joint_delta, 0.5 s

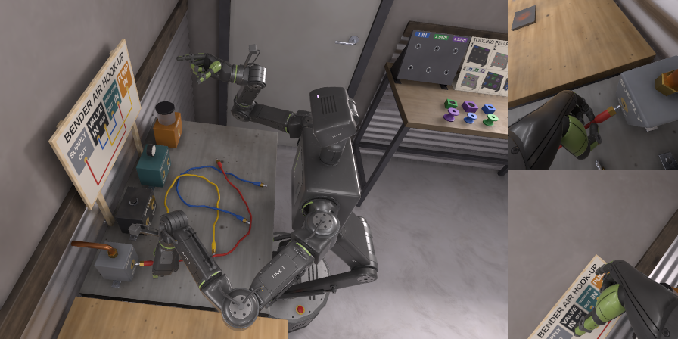R joints 74 28 -18 128 22 -94 118, 492 -165 1351, 74 67 5, 66 -74 11, 72, tips 15 -12 123, 15 105 124, 6 44 74, -10 40 66, -22 39 60. L joints 81 51 -78 100 64 -101 151, 535 289 915, 35 -31 -88, 11 -92 37, 0, tips 18 -36 106, 19 -54 109, 6 -46 62, -10 -43 56, -22 -42 51. Torso joints 364. Base. Camera 276 686 1911, -2 -64 -76, -99 -7 9

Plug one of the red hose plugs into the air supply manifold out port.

R500500500500500500500499t500500500i500500500m500500500r500500501l500500500 L501489500475496505486501t501487493i503514492m500500500r499500500l500500500 B500500500
